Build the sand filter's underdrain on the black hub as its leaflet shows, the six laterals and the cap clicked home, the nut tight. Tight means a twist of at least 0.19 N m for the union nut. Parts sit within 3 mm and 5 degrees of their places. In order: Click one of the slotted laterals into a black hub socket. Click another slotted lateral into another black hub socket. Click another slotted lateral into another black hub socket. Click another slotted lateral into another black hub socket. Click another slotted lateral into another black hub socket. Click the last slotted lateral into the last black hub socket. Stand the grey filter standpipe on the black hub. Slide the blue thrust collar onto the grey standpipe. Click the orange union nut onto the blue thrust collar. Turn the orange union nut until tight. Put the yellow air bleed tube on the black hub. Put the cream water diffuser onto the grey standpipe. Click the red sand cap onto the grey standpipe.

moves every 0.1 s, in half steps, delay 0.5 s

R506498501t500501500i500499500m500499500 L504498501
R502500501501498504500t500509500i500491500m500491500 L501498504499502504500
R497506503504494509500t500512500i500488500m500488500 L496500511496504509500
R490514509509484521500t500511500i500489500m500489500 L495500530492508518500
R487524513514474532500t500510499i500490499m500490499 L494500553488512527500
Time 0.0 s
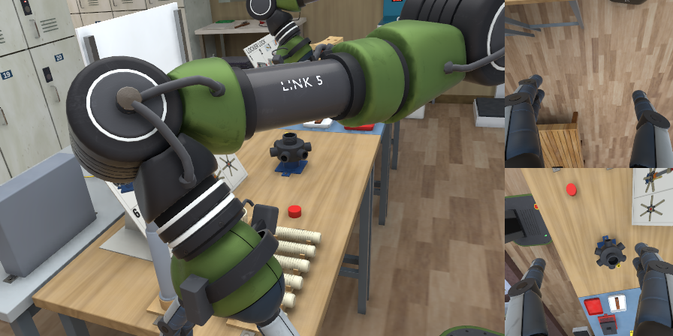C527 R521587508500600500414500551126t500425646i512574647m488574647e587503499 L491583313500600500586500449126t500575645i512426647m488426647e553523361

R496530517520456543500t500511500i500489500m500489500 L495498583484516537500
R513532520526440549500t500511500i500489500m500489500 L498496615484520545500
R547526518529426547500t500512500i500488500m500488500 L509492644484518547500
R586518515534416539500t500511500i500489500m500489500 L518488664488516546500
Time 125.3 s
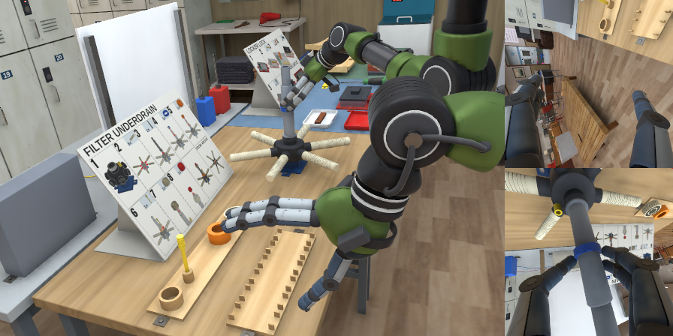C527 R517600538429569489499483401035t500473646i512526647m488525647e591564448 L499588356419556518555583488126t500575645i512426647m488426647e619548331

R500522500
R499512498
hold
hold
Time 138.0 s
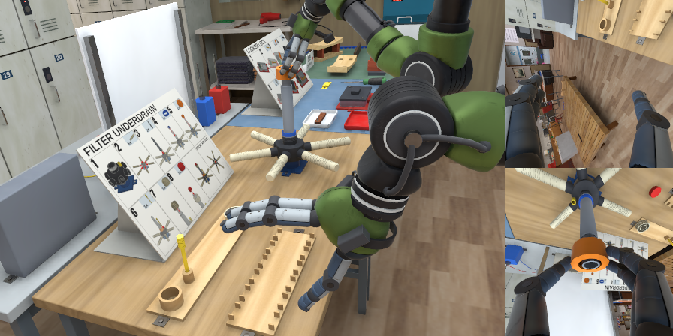C527 R518575538453588495508499400045t500470645i512532646m488531647e586564458 L499588356419556518555583488126t500575645i512426647m488426647e619548331

R502522499
R502516499
hold
hold
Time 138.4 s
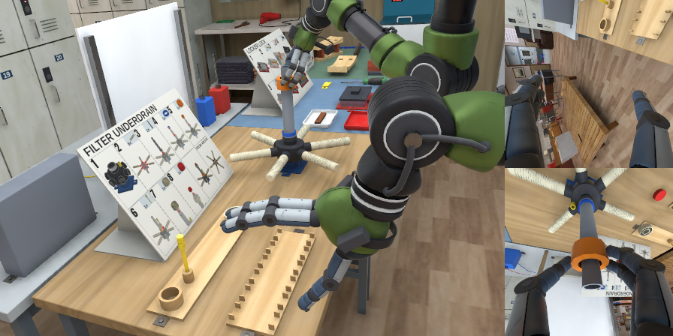C527 R518582538453588495508499400045t500470645i512532646m488531647e587564455 L499588356419556518555583488126t500575645i512426647m488426647e619548331

Rt500523493i500478494
hold
hold
R501510497
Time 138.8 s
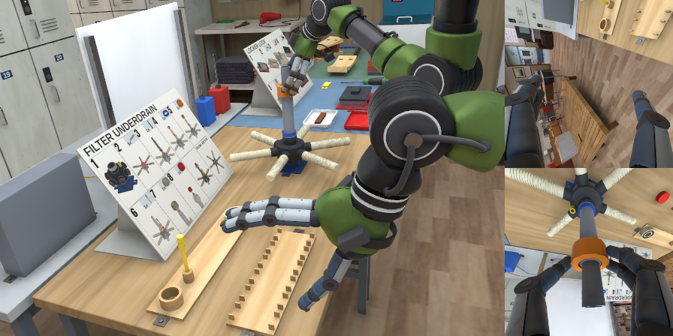C527 R518587538453588495508499400045t500470645i512532646m488531647e588564454 L499588356419556518555583488126t500575645i512426647m488426647e619548331

R501524497
R501544497
R501558497
R502568499
R502574499
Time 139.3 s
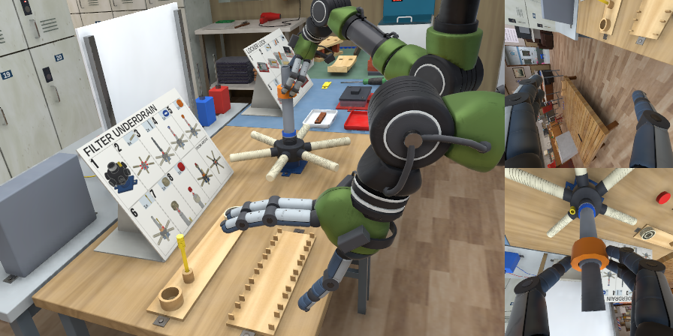C527 R518587538453588496508499400045t500469645i512532646m488531647e588564453 L499588356419556518555583488126t500575645i512426647m488426647e619548331

R502574499
R502574499
R501568497
R501560497
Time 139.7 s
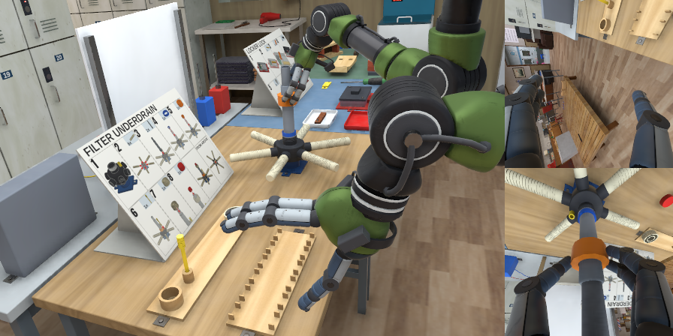C527 R518594538453588495508499400045t500469645i512532646m488531647e589564452 L499588356419556518555583488126t500575645i512426647m488426647e619548331

R501546497
R502536499
R502528499
R502524499
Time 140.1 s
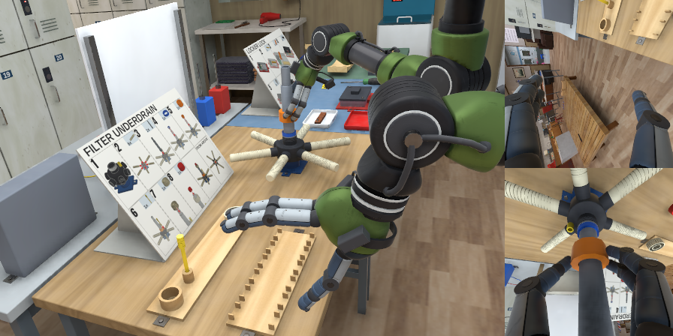C527 R518606538453588495508499400045t500469645i512532646m488531647e590564450 L499588356419556518555583488126t500575645i512426647m488426647e619548331

R502518499
R502514499
hold
hold
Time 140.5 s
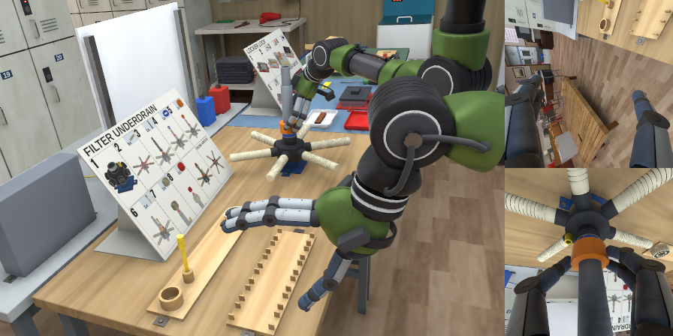C527 R518614538453588495508499400045t500469645i512532646m488531647e591564450 L499588356419556518555583488126t500575645i512426647m488426647e619548331

hold
hold
hold
hold
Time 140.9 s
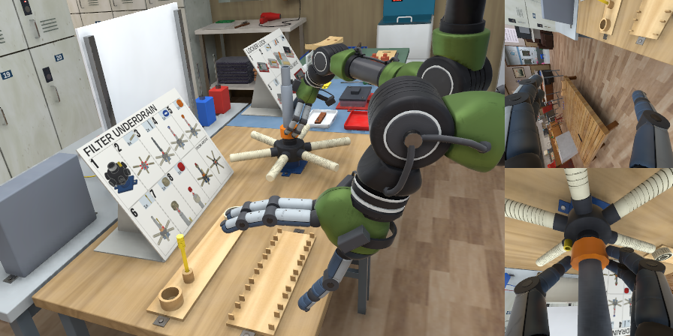C527 R518617538453588495508499400045t500469645i512532646m488531647e591564450 L499588356419556518555583488126t500575645i512426647m488426647e619548331

hold
R500502500 L502498499
Re498492501 L502492499e500492500
Re499482503 L502482499e500482500
Re499470503 L500472500e500472500
Re498462504 L500462500e500462500
Re498456504 L500456500e500456500
Re497450506 L500452500e500452500
Re497448506 L500450500e500450500
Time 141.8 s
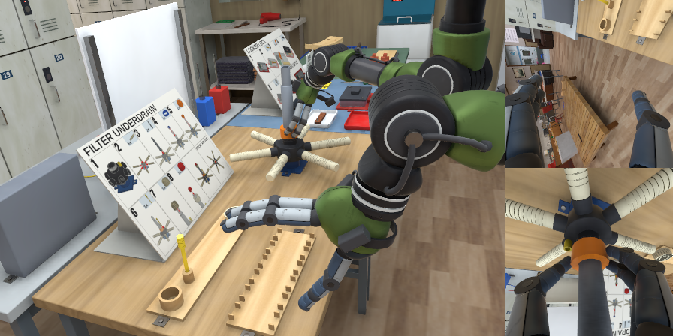C527 R518617538452588496508499400045t500470645i512532646m488531647e591564450 L499587356419556518555583488126t500575645i512426647m488426647e619547331

Re495450507 L500450500e500450500
Re495454507 L500454500e500454500
Re495460507 L500460500e500460500
L500470500e500470500
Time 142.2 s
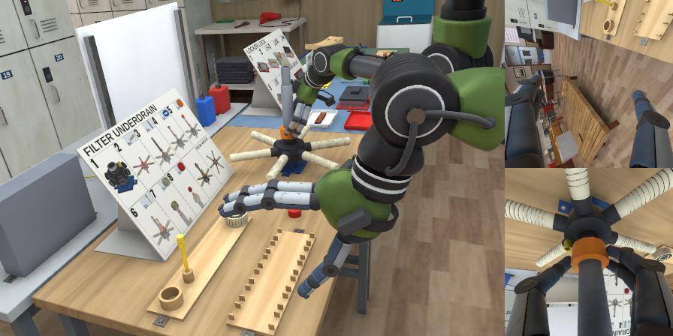C527 R518617538452588496508499400045t500470645i512532646m488531647e590559450 L499581356419556518555583488126t500575645i512426647m488426647e619542331

R500500500 L500480500e500480500
hold
hold
hold
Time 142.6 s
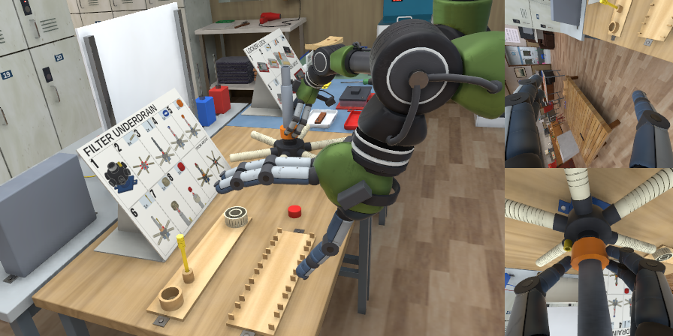C527 R518617538452588496508499400045t500470645i512532646m488531647e590551451 L499573356419556518555583488126t500575645i512426647m488426647e619534331

hold
R501502497499514498500t500521495i500479495
R500502496499528498500t500520495i500480495m500480494
R501502493499550498500t500519495m500481494
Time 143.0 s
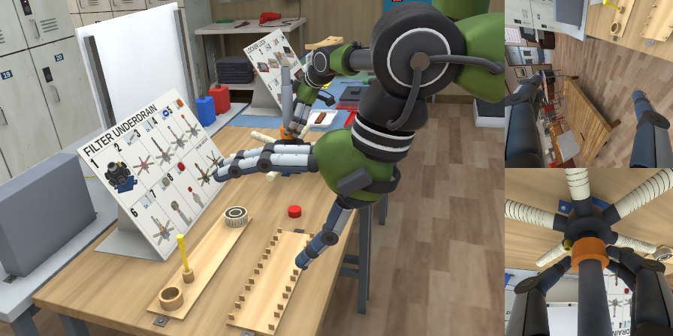C527 R518617538453588496508499400045t500470645i512532646m488531647e589547452 L499570356419556518555583488126t500575645i512426647m488426647e619530331

R501504493500566500500i500481495m500482495
R500504493500582500500i500482495m500483495
R500504493500596500500
R499502494502606499500t500520496i500484496
R499502494502610499500m500484496
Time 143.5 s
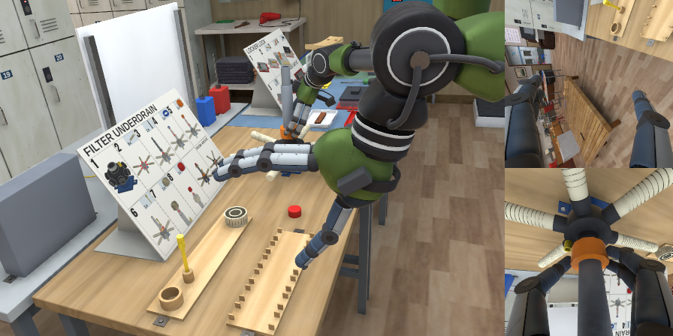C527 R518617538453588498502499400045t500469645i512532646m488531647e590547451 L499570356419556518555583488126t500575645i512426647m488426647e619530331

R497502495502612499500
R498502497500612500500
R498502497500612500500
R496502498500612500500
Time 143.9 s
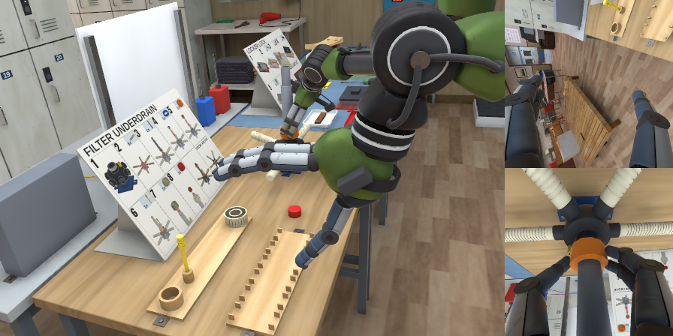C527 R518617538456588516463498407045t500468645i512531646m488530646e591547449 L499570356419556518554583488126t500575645i512426647m488426647e619530331

R496502498500612500500
R496502498500610500500
R496502498497600499500
R499502498497580499500
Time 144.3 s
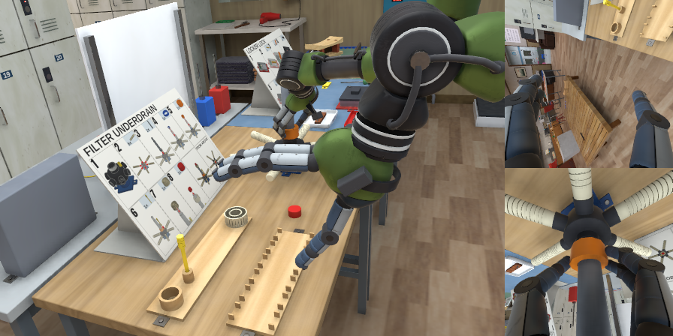C527 R517617537473588539417499445045t500468645i512531646m488530646e584546455 L499570356419556518555583488126t500575645i512426647m488426647e619530331

R499502498497556499500
hold
R503502498
hold
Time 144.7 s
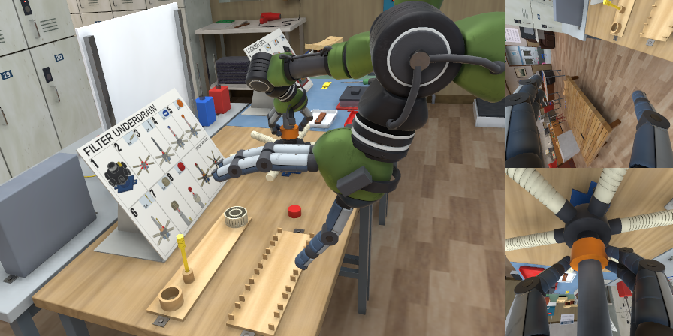C527 R517618537500588548400499502045t500468645i512531646m488530646e568543465 L499570356419556518555583488126t500575645i512426647m488426647e619530331

hold
hold
Rt500510498i500491498m500492498
R503502498499496503500t500499500i500499500m500499500
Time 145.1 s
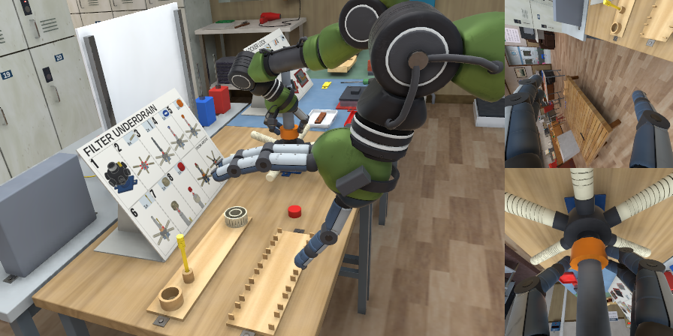C527 R517618537518588544407500537045t500468645i512531646m488530646e557537473 L499570356419556518555583488126t500575645i512426647m488426647e619530331

R503502498499490503500t500498500i500501500m500501500
R503502498501478502500t500497500i500502500m500502500
R506500499501450502500t500497500i500503500m500503500
R508500498500418500500t500496500i500504500m500504500
R509498500500388500500i500503500m500504500
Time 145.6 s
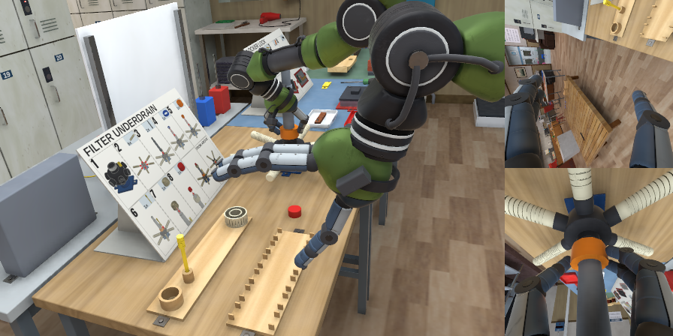C527 R517618537519588544408500539046t500469645i512532646m488531646e556537474 L499570356419556518555583488126t500575645i512426647m488426647e619530331

R509496500502368499500
R510496501503358501500m500501500
R510494501503354501500
R509494504503362501500 L502500499
